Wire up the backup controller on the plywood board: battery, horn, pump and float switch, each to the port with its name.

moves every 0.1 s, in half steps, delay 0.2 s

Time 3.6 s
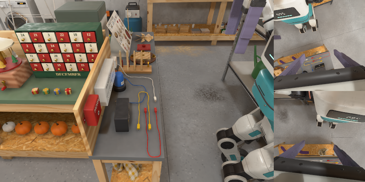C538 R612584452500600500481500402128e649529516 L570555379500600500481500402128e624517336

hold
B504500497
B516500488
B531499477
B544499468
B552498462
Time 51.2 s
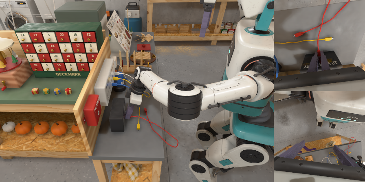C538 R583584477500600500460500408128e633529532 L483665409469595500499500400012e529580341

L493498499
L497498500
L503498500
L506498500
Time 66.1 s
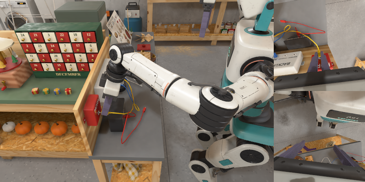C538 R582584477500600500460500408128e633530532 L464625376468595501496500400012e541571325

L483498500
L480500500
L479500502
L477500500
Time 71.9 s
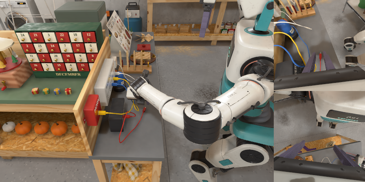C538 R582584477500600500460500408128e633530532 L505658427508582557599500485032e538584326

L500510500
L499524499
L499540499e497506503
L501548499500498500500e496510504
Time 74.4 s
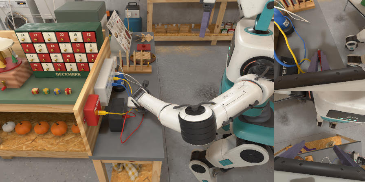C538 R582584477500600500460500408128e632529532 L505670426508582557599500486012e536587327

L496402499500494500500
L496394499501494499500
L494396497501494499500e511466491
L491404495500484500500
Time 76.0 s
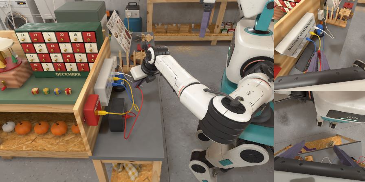C538 R582584477500600500460500408128e632529532 L494624420467582547582500558012e545572319

L483502486500464500500
L481504488500464500500
L481506488500464500500
L481508488500462500500
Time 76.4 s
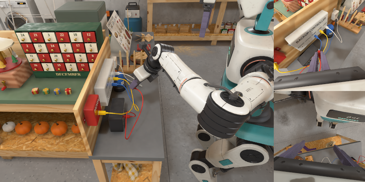C538 R582584477500600500460500408128e632529532 L491625417455582536563500578012e544570322

L479508488500462500500
L473508488500464500500
L470512488500464500500e481482534
L464518488500464500500
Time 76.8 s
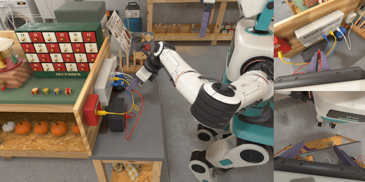C538 R582584477500600500460500408128e632529532 L486626414447582522538500592012e540567327

L460520489500464500500
L457526492500472500500
L456526497499482501500
L466518498499488501500
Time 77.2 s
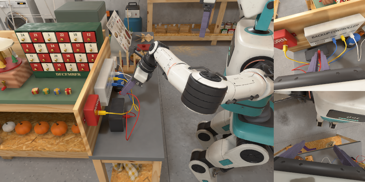C538 R582584477500600500460500408128e632529532 L479630412444582509515500599012e536565334

L479512499500494500500
L489506500
L493504502
hold
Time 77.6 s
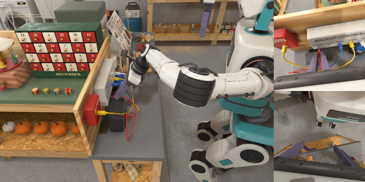C538 R582584477500600500460500408128e632529532 L471634412443582502505500600012e533567339

hold
hold
L499500499500498500500
L496502499
L493502499500498500500
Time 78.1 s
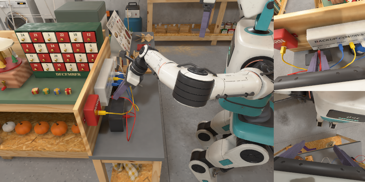C538 R582584477500600500460500408128e632529532 L471635412443582503505500600012e532567340

L490500499
L489500500
L489500500
L486502500
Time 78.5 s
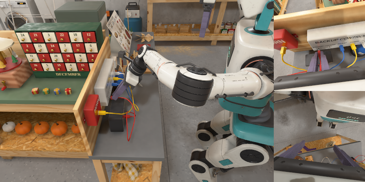C538 R582584477500600500460500408128e632529532 L469635412443582502503500600012e532567341

L483502500
L479502502
L477502500
L475502501
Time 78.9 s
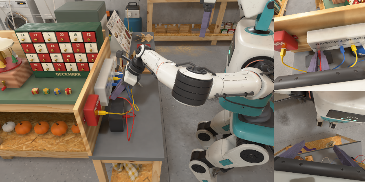C538 R583584477500600500460500408128e633529532 L468635412444583502503500600012e532567341

L479502502
hold
hold
L489502500
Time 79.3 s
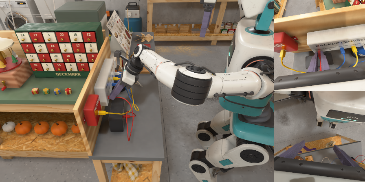C538 R583584477500600500460500408128e633529532 L466635412444583501503500600012e531567342

L497502500e504494496
L503502500
L506500500
hold
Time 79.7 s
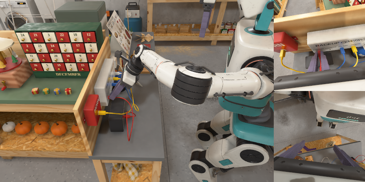C538 R582584477500600500460500408128e632529532 L466635412443582502503500600012e532567342

hold
L501500501
L499500501501500499516
hold
hold
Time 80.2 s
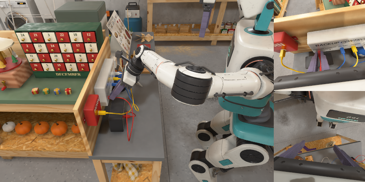C538 R582584477500600500460500408128e632529532 L466635412443582502503500600012e532567341

hold
L503498500
L518484498
L538468498500500500540
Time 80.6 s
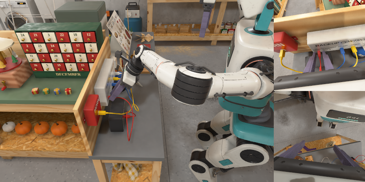C538 R582584477500600500460500408128e633529532 L466635412443582502503499600028e532567341

L561454497500500500540
L579446496500500500540
L589448497499500499540
L589454497499500499540e520470488
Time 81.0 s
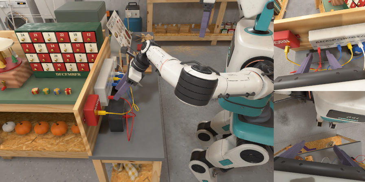C538 R582584477500600500460500408128e632529532 L477627411443582503504499600078e535563336

L575464497
L558474497
L540486499
L523492500
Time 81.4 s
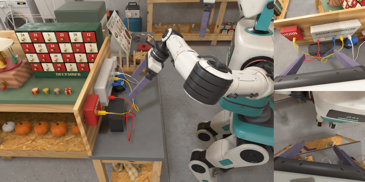C538 R582584477500600500460500408128e632529532 L495617411442582503504499600128e539558334

L511496500
hold
hold
hold
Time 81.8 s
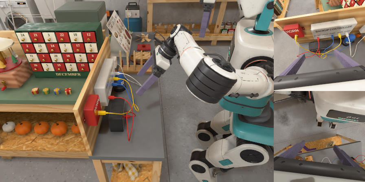C538 R582584477500600500460500408128e632529532 L499616410443582502504500600128e539558334

hold
hold
hold
hold
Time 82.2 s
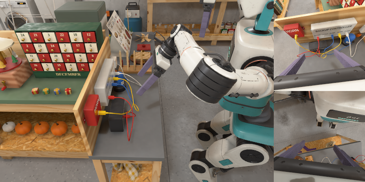C538 R582584477500600500460500408128e632529532 L499616410443582502504500600128e539557334

hold
hold
hold
hold
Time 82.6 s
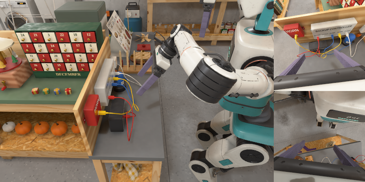C538 R582584477500600500460500408128e633529532 L499616410443582502504500600128e539557334

done
